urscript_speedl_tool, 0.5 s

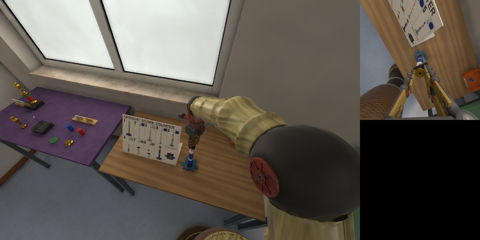R 70 680 413, 0 100 0, 62 0 78, 26. Camera 995, 0 76 65, 100 0 0

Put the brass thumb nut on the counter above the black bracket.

speedl(in_tool([0.001, 0.001, 0.001, 0.01, 0.00, 0.67]), a=5)
rq_move(177)
